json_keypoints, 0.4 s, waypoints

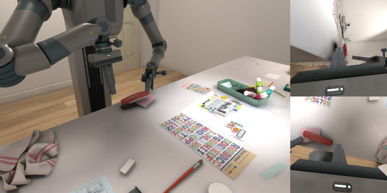R 426 -147 104, 21 2 -98, 8 -100 0, 0. L 412 61 26, 68 -72 -14, 10 -10 99, 0. Camera 1046 -497 465, -66 57 -48, 65 76 2
{"right": {"points": [400.3, -149.0, 221.0, 425.1, -136.8, 103.8, 426.6, -156.7, 103.8]}, "left": {"points": [330.5, 147.3, 43.1, 412.8, 59.6, 35.9, 410.8, 61.7, 16.2]}}

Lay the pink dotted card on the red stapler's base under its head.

{"right": {"points": [401.2, -148.0, 221.1, 425.4, -136.5, 103.7, 426.9, -156.5, 103.8]}, "left": {"points": [330.7, 150.0, 40.2, 414.3, 62.0, 41.2, 410.9, 65.7, 5.5]}}
